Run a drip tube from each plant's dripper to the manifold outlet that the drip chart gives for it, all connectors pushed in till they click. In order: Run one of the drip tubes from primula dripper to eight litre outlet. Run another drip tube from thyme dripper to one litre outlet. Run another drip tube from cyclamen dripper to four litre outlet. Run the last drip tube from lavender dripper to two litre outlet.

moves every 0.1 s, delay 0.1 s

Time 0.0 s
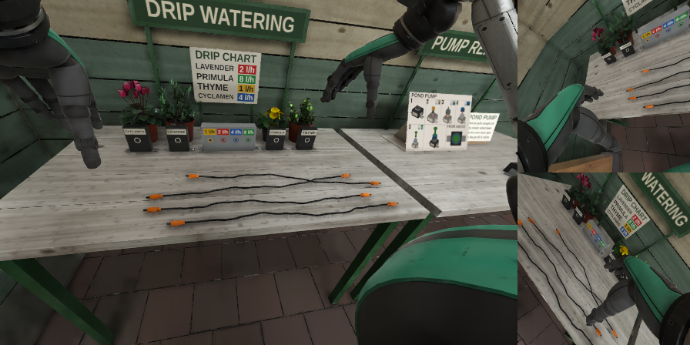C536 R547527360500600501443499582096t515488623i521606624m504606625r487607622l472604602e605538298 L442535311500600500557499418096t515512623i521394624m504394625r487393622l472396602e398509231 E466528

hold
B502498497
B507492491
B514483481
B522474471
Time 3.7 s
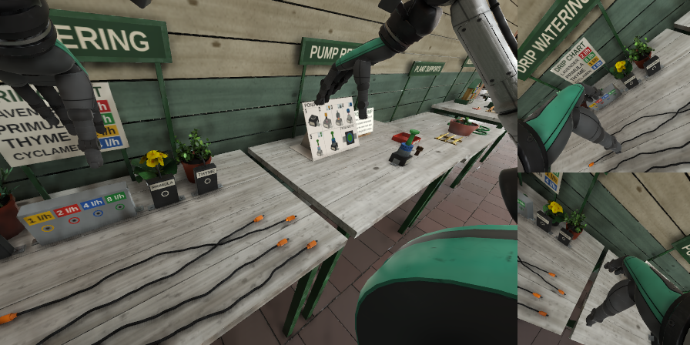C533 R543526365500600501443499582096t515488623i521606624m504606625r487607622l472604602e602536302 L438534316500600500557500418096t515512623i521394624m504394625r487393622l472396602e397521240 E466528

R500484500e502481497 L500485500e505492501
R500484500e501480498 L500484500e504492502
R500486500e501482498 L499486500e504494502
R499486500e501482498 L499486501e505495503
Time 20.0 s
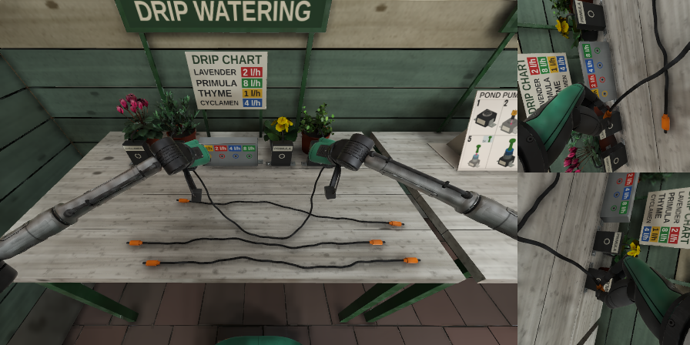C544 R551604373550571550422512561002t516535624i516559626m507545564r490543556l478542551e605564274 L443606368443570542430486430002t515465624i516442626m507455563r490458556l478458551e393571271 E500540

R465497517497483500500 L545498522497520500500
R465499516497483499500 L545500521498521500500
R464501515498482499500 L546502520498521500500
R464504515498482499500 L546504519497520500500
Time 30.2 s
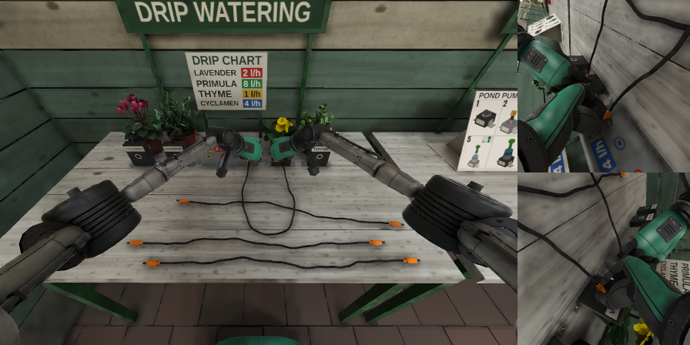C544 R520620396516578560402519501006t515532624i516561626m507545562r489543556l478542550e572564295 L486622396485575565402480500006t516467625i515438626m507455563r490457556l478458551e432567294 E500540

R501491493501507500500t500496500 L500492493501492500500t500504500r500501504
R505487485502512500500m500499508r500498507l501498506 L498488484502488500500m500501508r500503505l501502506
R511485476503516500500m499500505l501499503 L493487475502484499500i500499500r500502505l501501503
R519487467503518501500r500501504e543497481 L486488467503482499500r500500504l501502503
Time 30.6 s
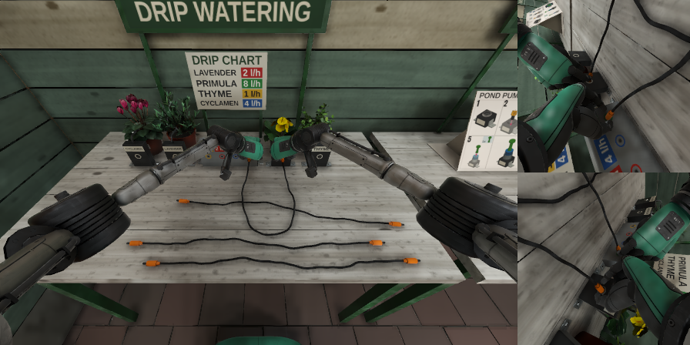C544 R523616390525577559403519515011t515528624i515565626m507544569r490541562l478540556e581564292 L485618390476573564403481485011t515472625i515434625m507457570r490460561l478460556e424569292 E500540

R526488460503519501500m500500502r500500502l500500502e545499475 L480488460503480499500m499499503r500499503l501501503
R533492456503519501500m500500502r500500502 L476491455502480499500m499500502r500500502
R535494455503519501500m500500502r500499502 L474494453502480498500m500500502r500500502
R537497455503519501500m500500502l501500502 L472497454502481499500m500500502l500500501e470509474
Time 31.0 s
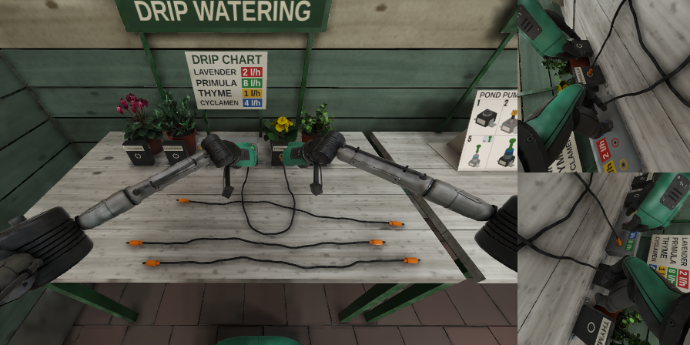C544 R533612376536574556409517537011t515528624i515565626m506544571r490541565l478539558e594563284 L477614376463572559409483463011t515472625i515434625m506457572r490459565l479461558e413573285 E500540

R537499456503520500500m500500502 L471499454502481499500r500501501
R538501456502520500500m500500502 L470500455502480499500r500501501
R538502457502519500500 L470503455502480499500
R539503457502519500500 L470503456502480500500
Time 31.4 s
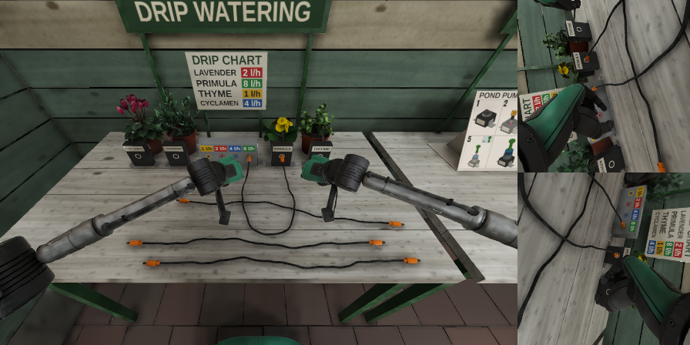C544 R550612356551572547423513562011t515528624i515565626m506544574r490540566l479539559e610563267 L464613355448570549423488437011t515472625i515434625m506457574r490460566l479461559e400578271 E500540

R539505457503520500500 L470505456502480500500
R539506457503520500500 L469506456501480500500
R540507458502519500500 L469507456501480500500
R540507459502519500500 L468507456502480500500
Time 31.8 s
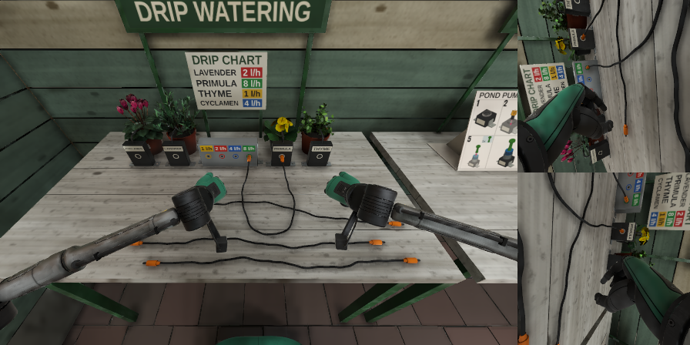C544 R564613341560571537439510579011t515528624i515565626m506544574r490540566l479539559e616560257 L453615339439570538440490421011t515472625i515434625m506457574r490460566l479461559e394580263 E500540

R540508459502520500500 L469508456502480499500e485498477
R540509458503520500500 L468510457501480499500
R540511459503520500500 L468511457501480500500
R538512461502519500500 L469513459501480500500
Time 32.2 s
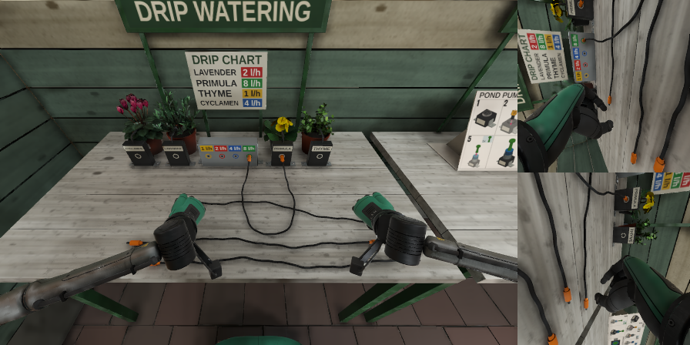C544 R582617322568570522464505593011t515528624i515565626m506544574r490540566l479539559e623550243 L439618319432570521465495406011t515472625i515434625m506457574r490460566l479461559e387578251 E500540

R535513464502519500500 L472514462502480500500
R530513469502519500500 L476515468502481500500
R524513475502518500500 L481514474501482500500
R518511482502515500500 L486512482500485500500
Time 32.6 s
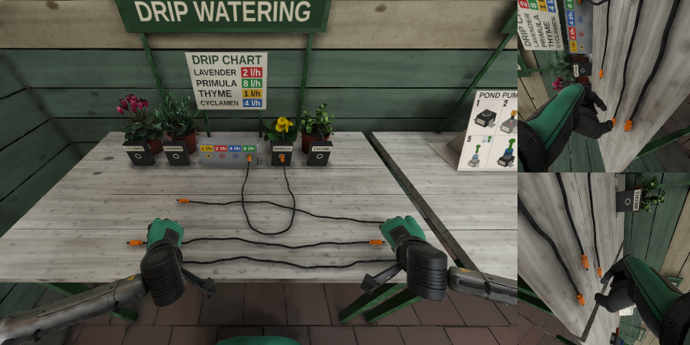C544 R594622308571570507489502599011t515528624i515565626m506544574r490540566l479539559e625545239 L430623305429570506490499401011t515472625i515434625m506457574r490460566l479461559e384578244 E500540

R511508490502511500500 L492509489500489500500
R505505495501506500500 L496506495500493500500
R502503498500503500500 L498503498
hold
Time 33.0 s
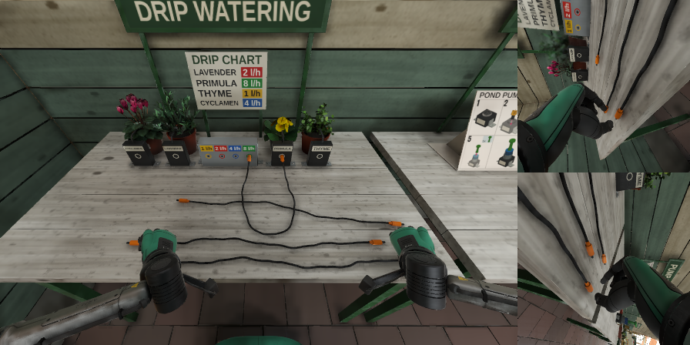C544 R597624305571570501499500600011t515528624i515565626m506544574r490540566l479539559e625546239 L427626301429570498501499400011t515472625i515434625m506457574r490460566l479461559e385580242 E500540

hold
hold
R500504499 L499505500
R500509498 L499510500
R500514498 L499515499500499500500
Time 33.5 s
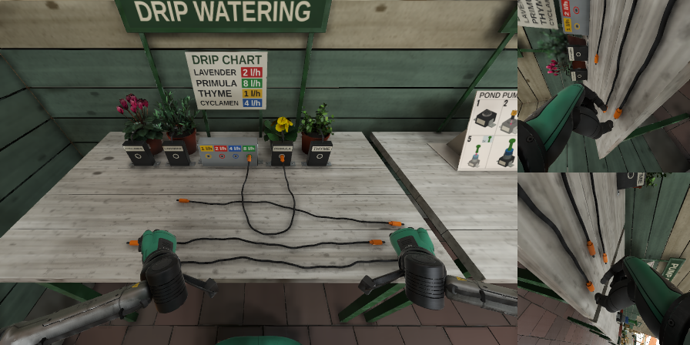C544 R598626305571570501500500600011t515528624i515565626m506544574r490540566l479539559e624547239 L427627301429570498501499400011t515472625i515434625m506457574r490460566l479461559e385580242 E500540

R500516499 L499516500
R501513500 L500514500
R500508500 L500509500
R500504500
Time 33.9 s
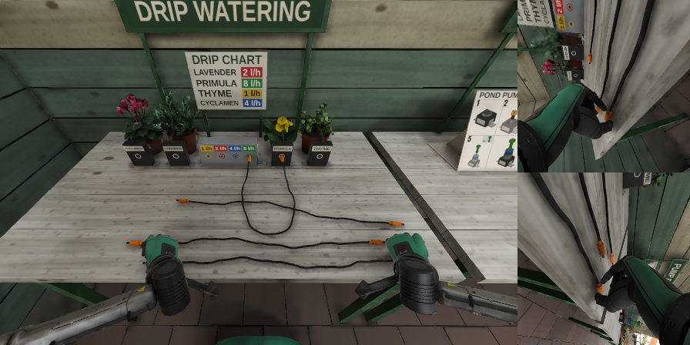C544 R598631305571570501499500600011t515528624i515565626m506544574r490540566l479539559e624550240 L427633301429570498502499400011t515472625i515434625m506457574r490460566l479461559e387582241 E500540

hold
Li500501500
Lt500501500
R500500500i500501499
Rt501504501i501494500 Lt500495500i500506500
hold
Rt501505500i501495500 Li501506500
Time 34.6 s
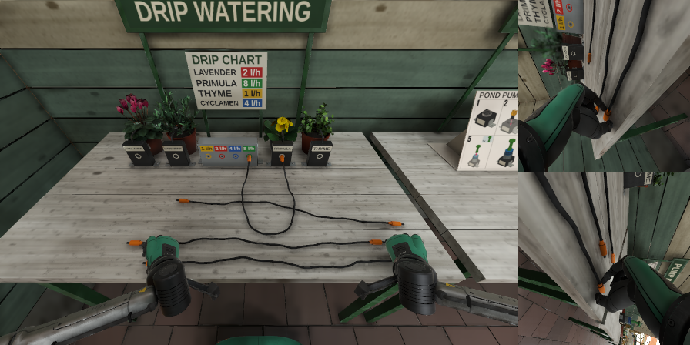C544 R598631305571570501499500600009t515529625i515564626m506544574r490540566l479539559e624551240 L427633301429570498502499400009t515470625i515435626m506457574r490460566l479461559e387582241 E500540

Rt500507499i501492499 L499501500500500500500t500495500i501508500
Lt500495500i501508499e499498503
Rt500505500i501493500 Lt500495500i501509499
Rt501503499i501495498 Lt500497499i501508498
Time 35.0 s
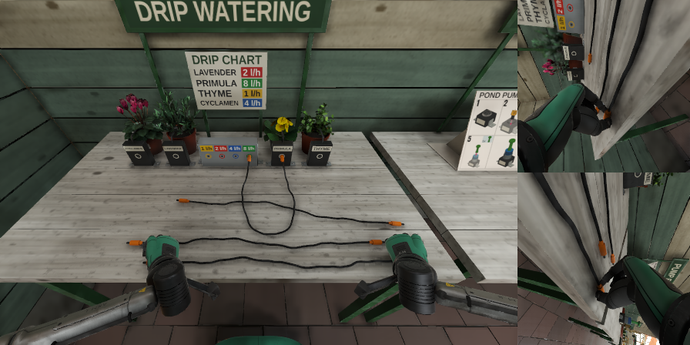C544 R598631305571570501499500600003t515534625i515560626m506544574r490540566l479539559e624551240 L427633302429570498502500400002t515465625i515439627m506457574r490460566l479461559e386581242 E500540

Rt502507497i502491496m500500498r500500498l500500498 Lt501493497i502511496m500500498r500499498l500499499
Rt502511496i502487495m500500497r500500497 Lt502488495i503515494m500500497r500500497l501500497
Rm500500497l501500497 Lm500500497
R500499499i502488496m500500497r500500497 L500500498m500500497r500500497l501499497
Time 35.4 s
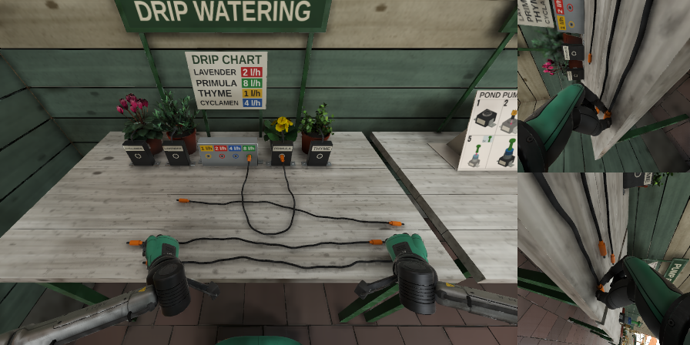C544 R598631305571570501499500600002t515535624i516559626m506544572r490540564l478540557e624551240 L427633302429570498502500400001t515465624i516441626m506456572r490460564l479461557e386581242 E500540

R500496499m500500497r500500497l501501498 L500497498m500500497r500500497l501499497
R500492503499498500500t501509497i502490496m500500497l500500498 L501493502499503500500m500500497r500500497
R499488510498493499500t500506498i501494498m500500497r500500497l500500498 L501489509498508501500t501490497i501512496m500500497r500500497l500500498
R497484519497487498500t500505499i500496499m500500497r500501497l500500498 L502485517497513502500t501493498i501508498m500500497l500500498
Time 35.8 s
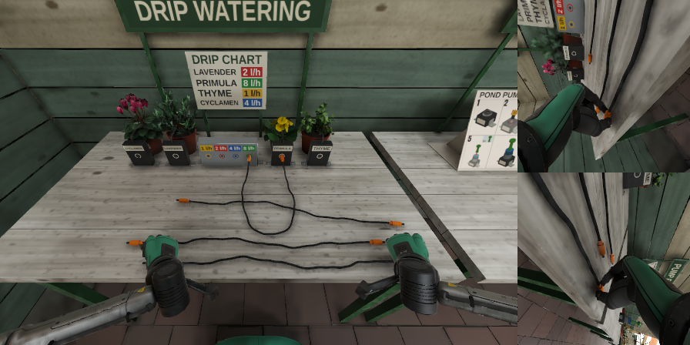C544 R598629305571570501498501600002t515534624i516558625m507544568r490540561l479540555e624549239 L427631302429570499499499400001t515465624i516442626m506456569r490460561l480460554e385580242 E500540

R496480527496482498500r500501498l500501499 L502481525496517502500t501494499i501507499m500500497r500499498l500499499
R496476534495480498500 L502477532496520502500i501507498l500499500
R495474541496479498500t501506498i501493498r500501500 L502475537495521502500t501492498i501509497r500498499
R492474545496479497500t501507498i501492497 L503475540495521503500t501490497i501509497
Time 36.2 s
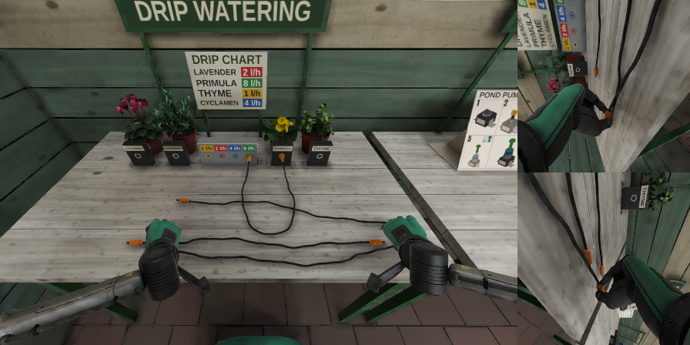C544 R596623315572569512477506597002t515534624i516559626m507544566r490541559l478541553e625544239 L428625311428568511479493402002t515466625i516441627m506456566r490459559l479459553e382575245 E500540

R489476546496480497500t501508498i502491497m500500498r500501499l500501499 L504476543496521503500t501489497i502510497m500499499r499499499l500499499
R486478546496480498500t501510497i502490496m500501498r500501498l500501498 L506478544496521502500t501488496i502511496m500499498r499499498
R484480546496479498500t501511497i502489497m500501498e496508516 L507480544496521502500t501487496i502513496l500499498
R482482546495479498500i501489496m500501498r500501498e494511521 L508482544495521502500
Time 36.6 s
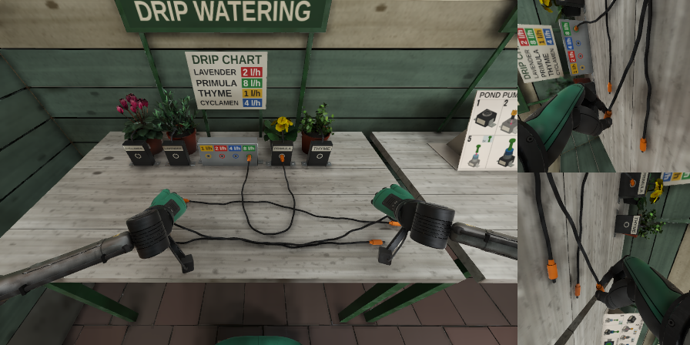C544 R591612336568567530449514585002t515534624i516558625m507545564r490542557l478542552e624546243 L430614331431567528450485415002t516465624i516442626m506455564r490458557l478458552e380568251 E500540

R480484547496479497500e492513525 L509483545495521502500m500500499
R478487546496479497500 L511485546495521501500
R476488546496479497500 L511487547496521502500
R474491545495479498500 L513491547496521502500
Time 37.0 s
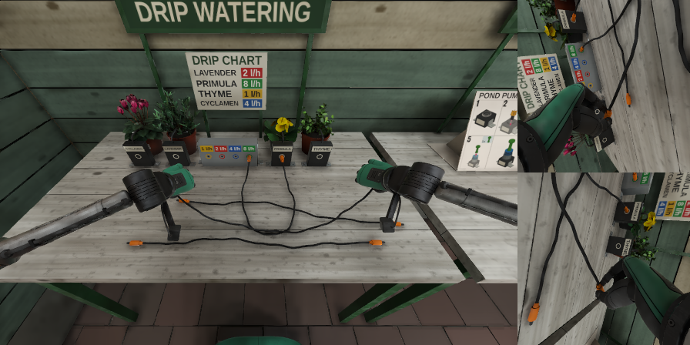C544 R583606355560567544428521566002t515535624i516558625m507545563r490543556l478542551e620552255 L434608349439568542429478433002t516465624i516442626m506455563r490457556l478458551e383567260 E500540

R472494544496479498500 L514493546496521502500
R471497543496479497500 L515496546495521502500
R468500542496479497500 L516498546495521502500
R467503538496479497500 L518502544495521502500
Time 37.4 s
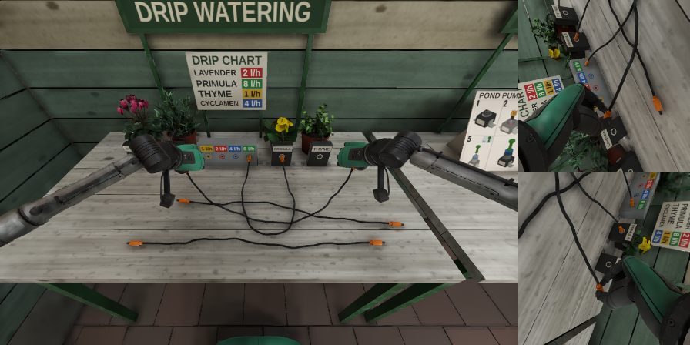C544 R571604373549568554414528542002t515535624i516558625m507545563r490543556l478542551e611557270 L439606369451569553414471457002t516465624i516442626m506455563r490457556l478458551e391566272 E500540

R467506533496479497500 L519506540495521502500
R471508526496480497500 L517509532496520502500
R476508520496481498500 L515510524496519502500
R482507513497484498500 L511509516497516502500
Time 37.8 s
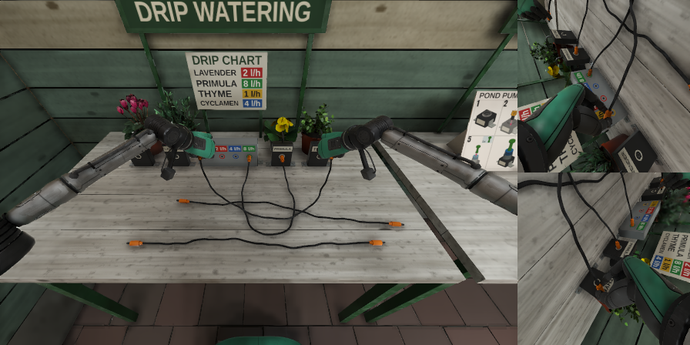C544 R558607386535571561407533515002t515535624i516558625m507545563r490543556l478542551e599559282 L446608384465571560407467484002t516465624i516442626m506455563r490457556l478458551e401565282 E500540

R488505507498488499500t500508498i501493498 L508506509498512501500t500489497i502512496r500499499
R494502503499493499500t500505499i501495499m500499501r500500501 L504504504499507501500t500491497i502511496
Rm500499502r500499502l501499501 L502502501t500494498i501507498m500500501r500500501
R500500500500499500500m500499503l501499502 Lm500501502r500501502l501501501
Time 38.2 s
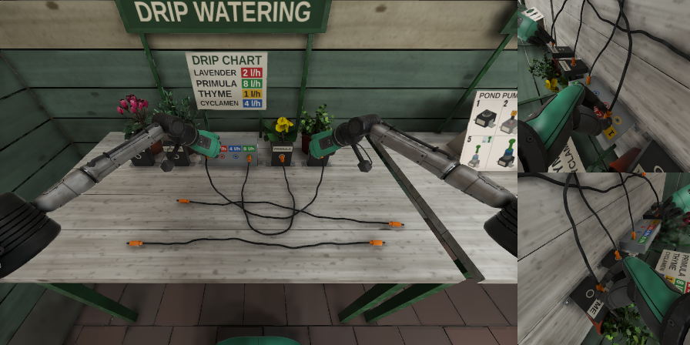C544 R554609389527572564406535501003t515535624i516559626m507545563r490543556l478542551e595559285 L450611388472573563406466499002t516465625i516442626m506455563r490457556l478458551e405565285 E500540

R500500499r500499502 Lm500501503l501501502
Lr500501502
L500500500
R500500500
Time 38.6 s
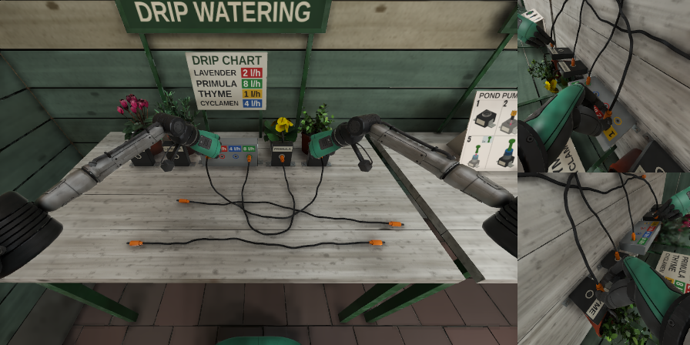C544 R553609389527572564406535500002t515534625i516559626m507544566r490542559l479541553e595559285 L450611388472573563406465499002t516465624i516441627m506456566r490458559l479459553e405565285 E500540

hold
hold
R504510501500499500500 L496510501499503500500
R507520503499498500500 L492519503498505500500
R509525505499498500500 L491524505498506500500
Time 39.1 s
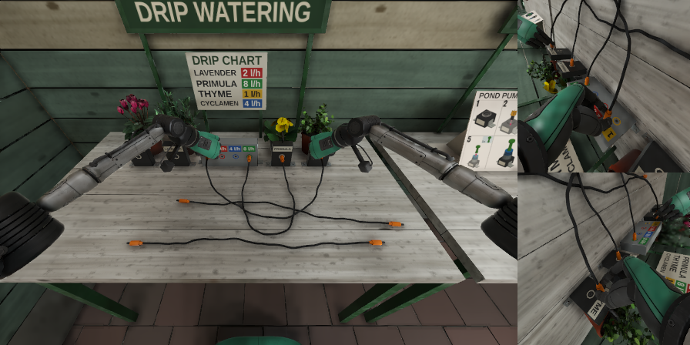C544 R554612390526572564406535499002t515534625i516559626m507544566r490542559l479541553e595560285 L449614388474573563406465502002t516465624i516441627m506456566r490458559l479459553e405565286 E500540

R508521506499498499500 L493520506499505500500
R506514505 L495515505
R502507504500499500500 L497507504500502500500
R501502503 L499502503
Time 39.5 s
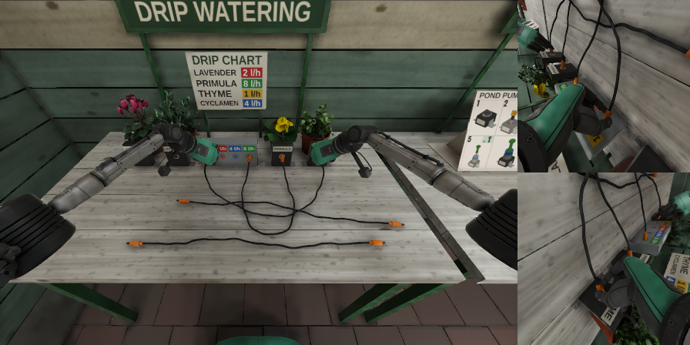C544 R557619392525573564406535497002t515534625i516559626m507544566r490542559l479541553e591563286 L446621390478574563407465508002t516465624i516441627m506456566r490458559l479459553e409567286 E500540

R500501503 L499500504
R500500504 L501500504
R500499504 L500500504
R500499504 L500500503
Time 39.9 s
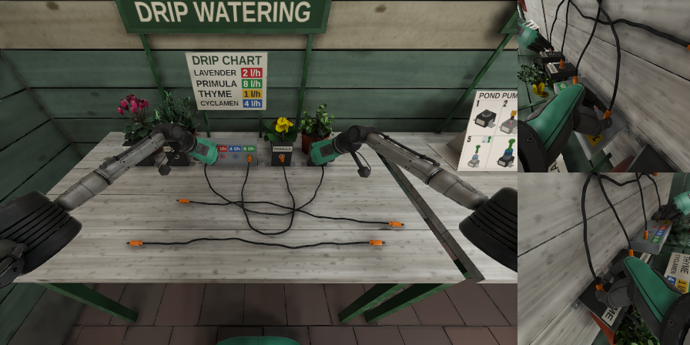C544 R557620393525573564406535496002t516535625i516559626m507544566r490542559l479541553e590563287 L446622392478574563407465508002t516465624i516441627m506456566r490458559l479459553e411566288 E500540

R500499505t500505498m500500501l500500501 L500500504
Rt500506498i501492498
Rt499507498i501491497m500500499r500501499l500500499
Rt498508497i501490496m500500498r500501498l500501498
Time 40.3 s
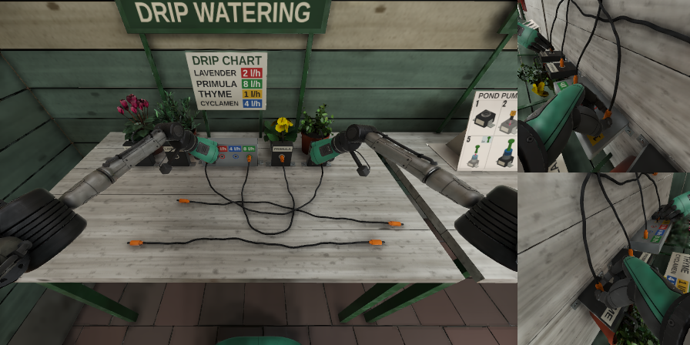C544 R557620394525573564406535496002t517535624i516559626m507544566r490542559l478541554e589563288 L446621393478574563407465508002t516465624i516441627m506456566r490458559l479459553e412566289 E500540

Rt498510497i501489496m500500497
Rt498511496m500501498r499501498
Rt498513496i502488496l500500499 Lt499493498i501509497m500500501l500500501
R502500504502499500500t499516494i503484494 L499500502t499492498i501510497m500499500
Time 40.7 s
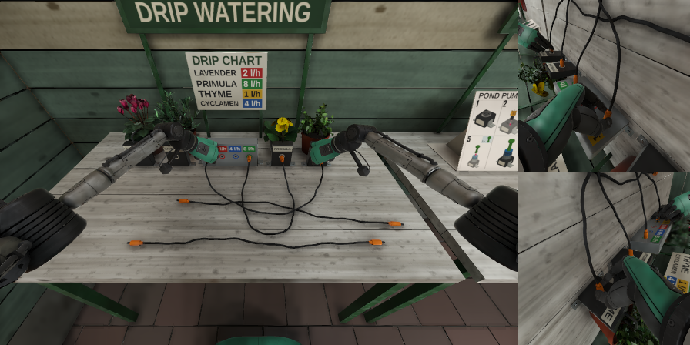C544 R557620394525573564406535496002t517535624i516558625m507545564r490543557l478542552e589563288 L446621393478574563407465508002t516465624i516441627m506456566r490458559l479459553e412566289 E500540

R503500504503497500500m500500499 L499500504t500491498m500500499r500499499l500500499
R503500505 L499500505500501500500m500500498
L499500506t500490497i502511496m500500498r500499498
R501500506 Lt499489496i502513495l500499499
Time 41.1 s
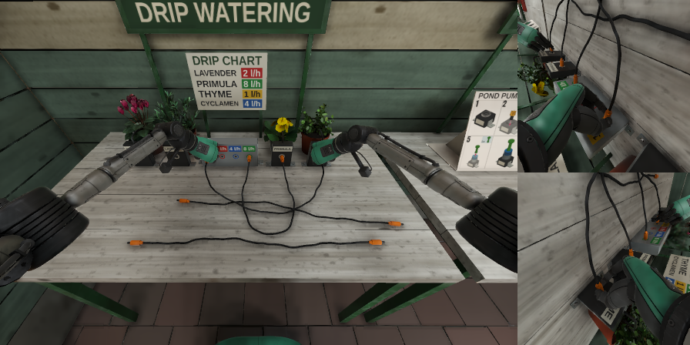C544 R557620395523572566407535494001t517536624i517558625m507545563r489543556l478541551e589563288 L446621394478574564407465509001t516465625i516441626m507456565r490457558l478459552e413566290 E500540

Lt499487496i502515495m500499498
Lt500486495i503516494r500500499
Lt499484494i503518493l500500499
R501500505 Lt500482494i504519493
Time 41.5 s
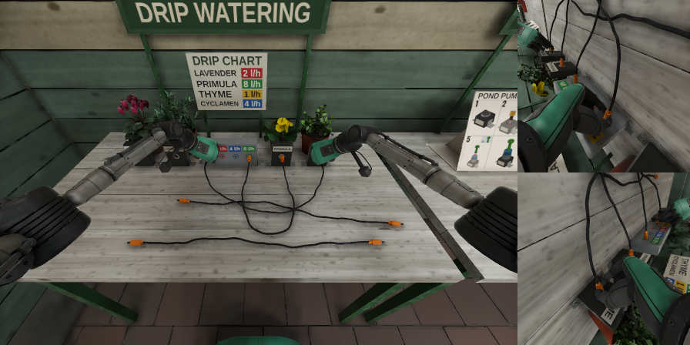C544 R557620395523572566407535494001t517536624i517558625m507545563r489543556l478541551e589563289 L446621395478574563407465509001t516465624i516442626m507455563r490457557l478458551e413566290 E500540

R501500505501499500500t498518494i503480492 L500500504500499500500t500479492i504522491
R502500506501498500500t498519493i503479491 L500500505i504523491
R502501507501498500500 L500501506500499500500i502523490
R501501507 L499501508500499500500
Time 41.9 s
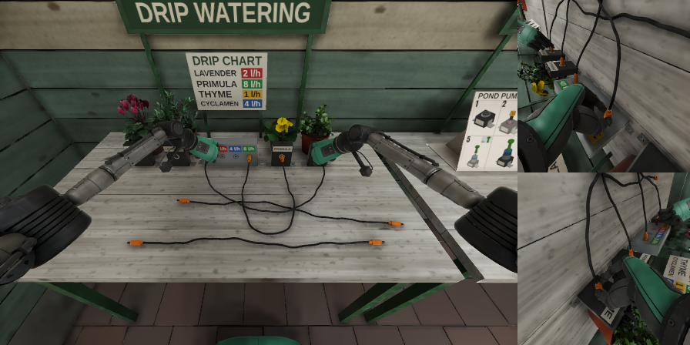C544 R558620395522571567407535493001t517536624i521558626m507545563r489543556l478541551e589563289 L446621395478574563407465508001t516464624i516442626m507455563r490457556l478458551e413566291 E500540

hold
R500501507
hold
hold
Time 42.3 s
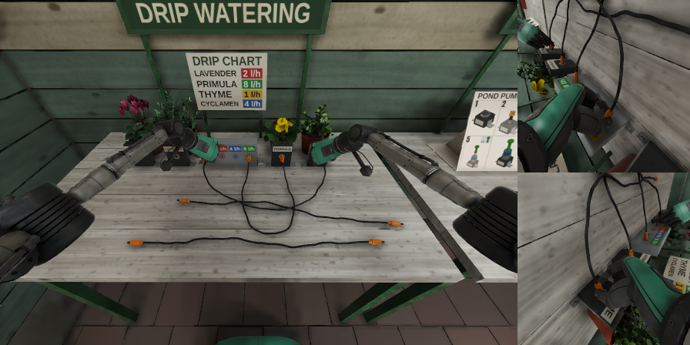C543 R558620395521571567407535492000t517536624i521558626m507545563r489543556l478541551e588563289 L446621396477574563407465508001t516464624i521442626m507455563r490457556l478458551e415565292 E500540

R499501500
R498501495t499519493e511498494
R498502494 Lt501479492
R499501495t506512497i497485494r500500499
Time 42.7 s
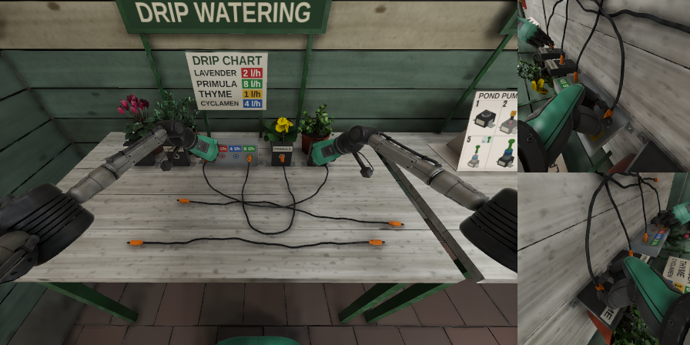C544 R557620393521571567407535493000t512537623i521558626m507545563r489543556l478541551e590563287 L446621395477575563407465508001t517464624i521442626m507455563r490457556l478458551e414565291 E500540

R499499499t507506499i496490496
R499500502t508507498
R499500505t504509497i500491497 L500501504
R500501506t501510497i501492497
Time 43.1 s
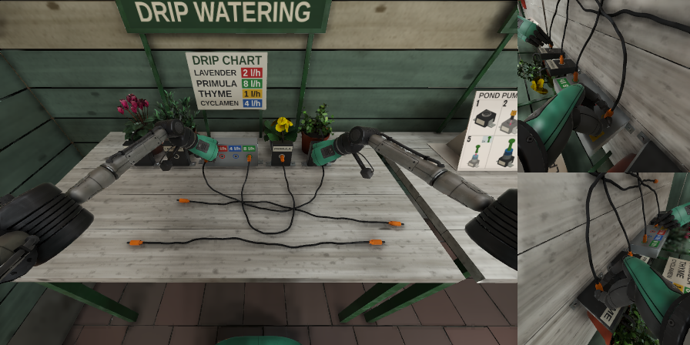C544 R557620393521571567407535493002t519534624i516558625m507545563r490543556l478541551e591563287 L446621396477575563407465508001t517464624i521442626m507455563r490457556l478458551e414565291 E500540

R500500506 Lt502479492i499523490
R501501506t498509497
hold
hold
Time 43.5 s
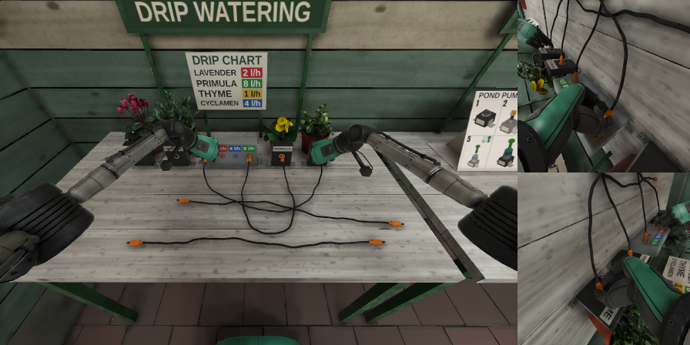C544 R557620395521571567407535492002t518535624i516559625m507545563r490543556l478541551e589563288 L446621396477575563407465508001t517464624i519442626m507455563r490457556l478458551e414565291 E500540

Rt498510497i502488496
Rt498513496i502486495
Rt499515495i503484494
R501501503500498500500t499517494i503482493
R502501504501496500500t499517494i504481493
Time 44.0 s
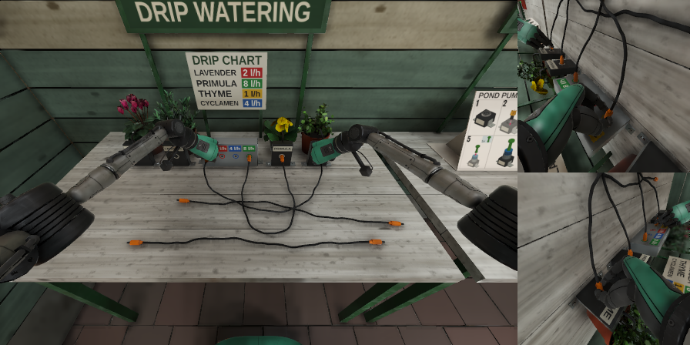C544 R557619395521571567407535492001t518536624i516559625m507545563r490543556l478541551e589563288 L446621396478575563407465508001t518464624i518442626m507455563r490457556l478458551e415565291 E500540

R502501505501496500500i503481493
R502501506t498516494
hold
R501500506501500500500
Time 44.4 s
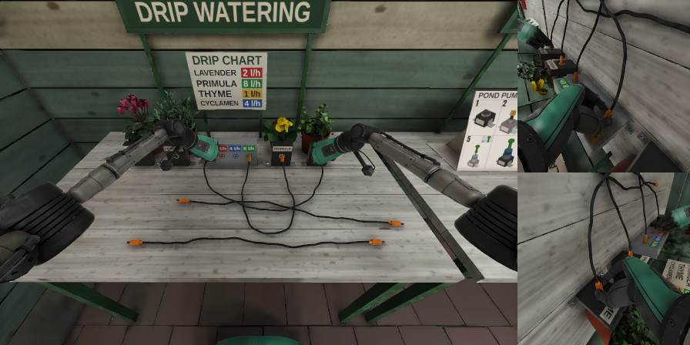C544 R557620395518571568407535489001t518536624i516558625m507545562r490543556l478541551e589563289 L446621396477575563407465508001t518464624i518442626m507455563r490457556l478458551e415565291 E500540

R501500505t497515495i503482493
hold
hold
R501501504500500500500t498519493i504478491 L500501504500497500500t503474489i503527488
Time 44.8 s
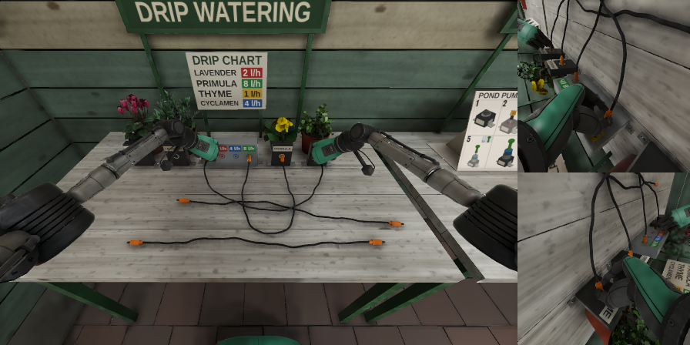C544 R558620396518570569407535489001t518536624i516559625m507545562r490543556l478541551e588563289 L446621396478575563407465508001t518464624i518442626m507455563r490457556l478458551e415565291 E500540

R502501503t500530485i507467482m500500501r500500501 L501501504500494500500t504463480i505537478e499496501
R502500504t501535481i508463477 Lt505462479i507539477
R502501505t501536481i507462477 L498500506501497500500
R502501508r500500499 L497500508t504463480
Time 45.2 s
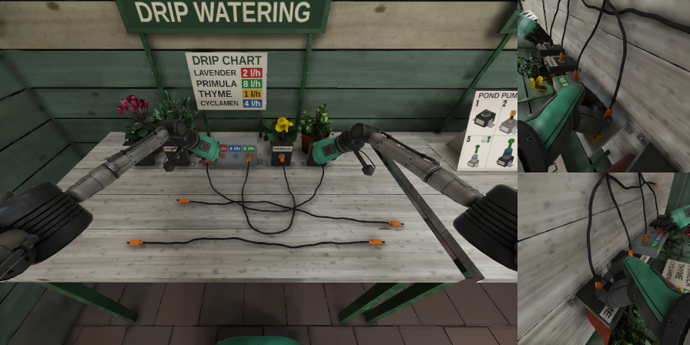C544 R558620396518570569407535488000t517537623i516558625m507545563r490543556l478541551e588563289 L446621396474575561406465503000t518463624i516442626m507455563r490457556l478458551e414564291 E500540

R502500510m500500499 L497500509
R502500512 L496501511
R503501514 L496501513
R504501515t503535481 L495501515t501464480i509540476
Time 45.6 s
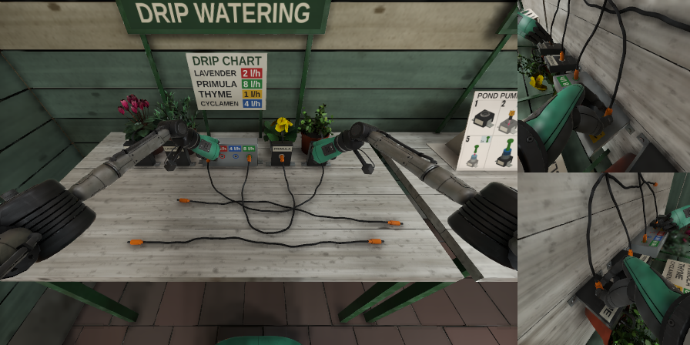C543 R558620398518571568407535488000t518538623i516558625m507545563r490543556l478541551e586563292 L446621397474575561406466503000t520462624i516441626m507455563r490457556l478458551e416564293 E500540

R504502516 L495501516
R503502516
L495502515
hold
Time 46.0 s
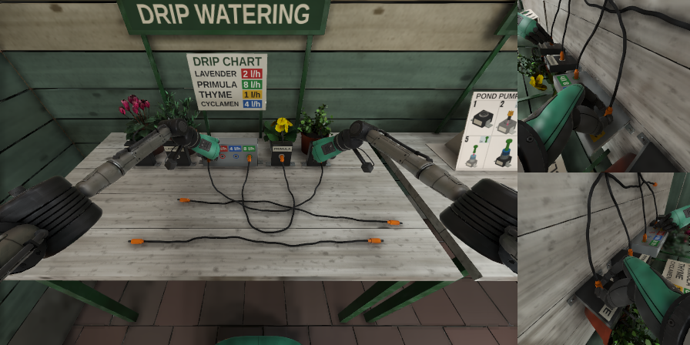C543 R558619399517571568407535487000t519539623i516559626m507545562r490543556l478541551e584562294 L446621399475575561406466503000t521461623i516441626m507455563r490457556l478458551e418564295 E500540

hold
R504504512
hold
hold
R502504506 L495500512499503500500
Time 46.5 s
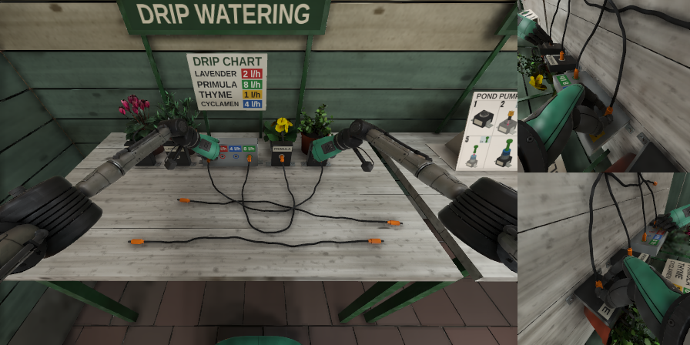C543 R558619400517571568407535487000t519539623i516559626m507545562r490543556l478541551e584562294 L446621398475575561406466503000t521461623i516441626m507455563r490457556l478458551e418564295 E500540

R499503501 L494498510498507500500
R499504501 L493498511498506501500
L492498512
L494498513
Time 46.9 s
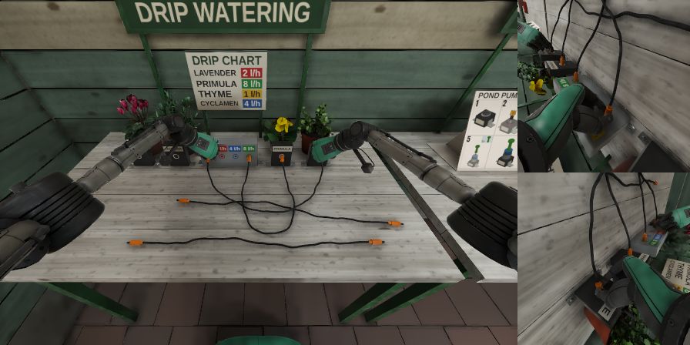C543 R557619398518570569407535488000t517538623i516559625m507545562r490543556l478541551e586563291 L445621397479578559407466512000t522459623i516439626m507455563r490457556l478458551e419562295 E500540

Rt503532483i507464480 L495498514
Rt502525488i506471486r500501499l500501499 L496499514
Rt501518493i504479492m500501499 L496500513
Rt501516494i503481493 L495501513
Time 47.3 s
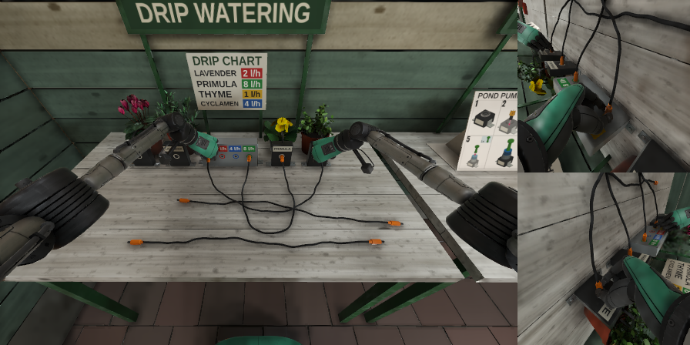C543 R558619398518570569407535489000t517538623i516559625m507545562r490543555l478542550e586563291 L445621398479578559407466513000t522458622i516438627m507455563r490457556l478458551e421561296 E500540

L494501513
Rt501521491i501477490m500500501l501500501
Rt502518494i503481493 L495499513
hold
